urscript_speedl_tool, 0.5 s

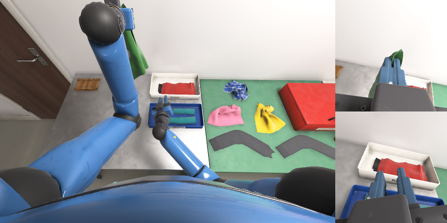R -22 666 456, 3 30 95, 92 -39 10, 22. L -147 266 505, -7 41 91, 100 3 6, 2. Base. Head 0 60. Camera 891, 0 87 50, 100 0 0

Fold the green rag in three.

speedl(in_tool([0.089, -0.016, 0.000, -0.35, 0.50, 0.07]), a=5) # right
rq_move(196) # right
speedl(in_tool([0.013, 0.010, -0.007, 0.00, 0.00, 0.00]), a=5) # left
rq_move(255) # left
set_base([0.000, 0.000, 0.000])
set_head([0.00, 0.00])
